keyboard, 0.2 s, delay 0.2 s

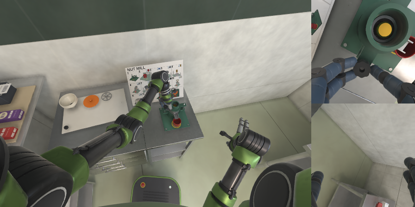R 414 671 257, 42 62 66, 33 -78 52, 126, tips 0 -75 146, 12 74 147, -12 74 147. L 66 782 485, 1 100 3, 58 3 -81, 19, tips 0 19 145, 12 -18 146, -12 -16 146. Base. Camera 918, 0 84 55, 100 0 0

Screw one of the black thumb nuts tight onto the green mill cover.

L> r1 k1 q25 z7 middle 0 -2 0
